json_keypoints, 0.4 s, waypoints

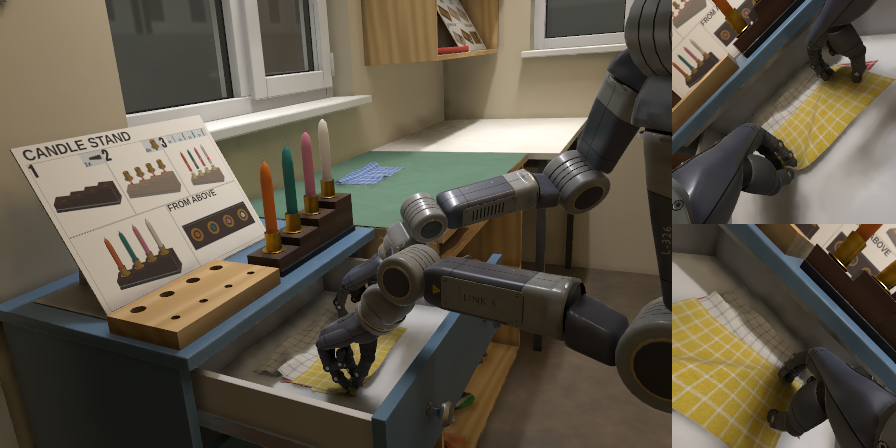R 554 -75 639, 2 0 -100, 99 11 2, 47, tips 15 16 125, 24 78 126, 6 78 125, -10 40 66, -21 40 59. L 490 116 643, 3 -1 -100, -98 20 -3, 0, tips 15 -41 124, 27 -51 125, 4 -51 123, -9 -41 57, -21 -41 52. Base. Camera 151 787 1121, 44 -85 -29, -90 -44 -8
{"right": {"points": [551.8, -75.5, 758.5, 520.8, -79.0, 637.9, 587.6, -71.7, 639.3], "thumb": [14.9, 16.1, 124.7], "index": [23.6, 78.5, 125.5], "middle": [5.9, 78.1, 125.2], "ring": [-9.9, 39.9, 65.9], "little": [-21.2, 39.6, 59.2]}, "left": {"points": [485.9, 117.2, 762.9, 480.1, 118.5, 642.6, 499.6, 114.4, 643.3], "thumb": [15.2, -40.8, 124.0], "index": [27.0, -50.9, 125.3], "middle": [3.7, -51.3, 123.2], "ring": [-9.4, -41.0, 57.1], "little": [-21.4, -40.7, 51.9]}, "base": [0.0, 0.0, 0.000]}

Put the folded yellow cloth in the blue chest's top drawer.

{"right": {"points": [549.6, -76.4, 755.6, 519.4, -79.8, 634.4, 588.2, -72.4, 636.9], "thumb": [15.6, 16.2, 124.5], "index": [23.6, 78.2, 125.7], "middle": [5.6, 80.2, 126.0], "ring": [-9.9, 39.9, 65.8], "little": [-20.6, 39.7, 58.4]}, "left": {"points": [481.3, 117.8, 775.8, 475.3, 119.1, 655.5, 494.9, 115.0, 656.2], "thumb": [19.2, -69.8, 108.6], "index": [20.3, -37.5, 118.0], "middle": [5.4, -40.8, 117.2], "ring": [-10.1, -43.6, 55.6], "little": [-21.0, -40.8, 51.7]}, "base": [0.0, 0.3, 0.000]}
